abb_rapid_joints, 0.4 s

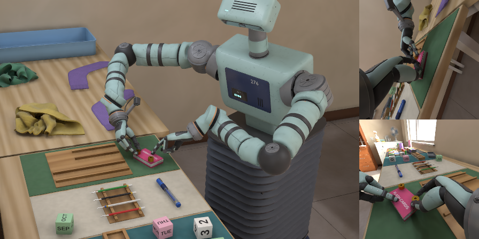R joints 62 80 -59 110 128 -32 19, 511 -159 29, -28 65 -70, 92 40 0, 5, tips 12 27 104, 13 50 106, 6 38 53. L joints 82 32 -76 125 44 -92 87, 451 -72 12, 37 -4 -93, -62 74 -27, 0, tips 28 -65 79, 24 -92 102, 5 -34 53. Torso joints 127. Base. Camera 1491 948 868, -66 -61 -44, -70 72 4
T_ROB_R: MoveAbsJ [62.0,79.5,-58.8,110.3,127.8,-31.9,19.4], vmax, fine, tool0;
T_ROB_R: g_MoveTo 5.1;
T_ROB_R: Set_thumb [12.3,26.6,103.8];
T_ROB_R: Set_index [13.2,50.4,105.5];
T_ROB_R: Set_middle [5.7,38.2,52.9];
T_ROB_L: MoveAbsJ [82.0,32.3,-76.3,124.6,43.6,-92.5,87.3], vmax, fine, tool0;
T_ROB_L: g_MoveTo 0.0;
T_ROB_L: Set_thumb [27.6,-65.3,79.5];
T_ROB_L: Set_index [24.2,-91.8,102.4];
T_ROB_L: Set_middle [4.6,-34.2,53.5];
Set_torso [126.6];
Set_base [0.0,0.0,0.0];

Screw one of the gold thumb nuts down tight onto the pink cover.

T_ROB_R: MoveAbsJ [62.0,79.4,-59.0,110.4,127.5,-31.5,19.5], vmax, fine, tool0;
T_ROB_R: g_MoveTo 6.0;
T_ROB_R: Set_thumb [12.0,25.6,103.8];
T_ROB_R: Set_index [13.1,51.6,105.6];
T_ROB_R: Set_middle [5.7,38.2,52.8];
T_ROB_L: MoveAbsJ [82.6,31.5,-77.0,122.7,46.6,-92.9,86.2], vmax, fine, tool0;
T_ROB_L: Set_thumb [27.7,-65.2,80.1];
T_ROB_L: Set_index [24.4,-66.8,105.8];
T_ROB_L: Set_middle [4.6,-34.2,53.4];
Set_base [0.1,0.0,0.0];
